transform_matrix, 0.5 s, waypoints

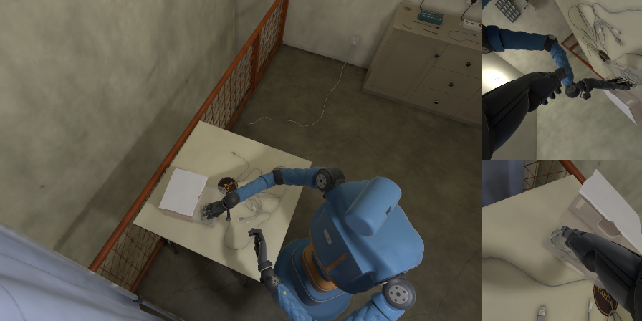R 517 -407 804, -22 16 -96, 77 -58 -27, 28, tips 58 103 74, 33 143 97, 6 152 101, -22 142 101. L 486 -184 1025, 62 -79 0, 79 62 0, 0, tips 67 -95 79, 27 -80 104, 6 -85 111, -16 -79 105. Camera 690 181 2377, -21 -48 -85, -93 37 3
right matrix: 0.598 0.771 -0.218 0.517 0.802 -0.577 0.158 -0.407 -0.004 -0.269 -0.963 0.804; gripper: 0.028; thumb: 0.058 0.103 0.074; index: 0.033 0.143 0.097; middle: 0.006 0.152 0.101; ring: -0.022 0.142 0.101
left matrix: 0.001 0.788 0.616 0.486 -0.001 0.616 -0.788 -0.184 -1.000 0.000 0.001 1.025; gripper: 0.000; thumb: 0.067 -0.095 0.079; index: 0.027 -0.080 0.104; middle: 0.006 -0.085 0.111; ring: -0.016 -0.079 0.105

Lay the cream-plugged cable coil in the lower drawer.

right matrix: 0.598 0.796 -0.093 0.507 0.801 -0.594 0.074 -0.401 0.003 -0.119 -0.993 0.777; thumb: 0.058 0.103 0.075; index: 0.034 0.143 0.097; middle: 0.006 0.152 0.103; ring: -0.022 0.144 0.093
left matrix: 0.000 0.787 0.617 0.486 -0.001 0.617 -0.787 -0.184 -1.000 0.000 0.001 1.025; index: 0.027 -0.081 0.104; middle: 0.006 -0.084 0.111
